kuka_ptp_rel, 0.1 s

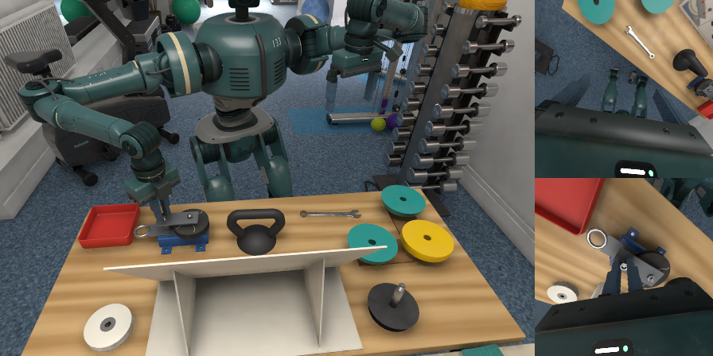R joints 25 88 -30 125 -94 87 -166, 330 -378 95, 0 0 -100, -37 93 0, 12. L joints 110 31 -81 101 -68 106 -106, 404 103 311, 0 0 -100, 0 -100 0, 110. Torso joints 377. Base. Camera 935 -423 655, -68 38 -63, 49 87 0

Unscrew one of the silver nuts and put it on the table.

R: PTP_REL {A1 0.28, A2 0.03, A3 0.29, A4 0.00, A5 0.35, A6 0.46, A7 -0.13}
R: GRIP(0.3)
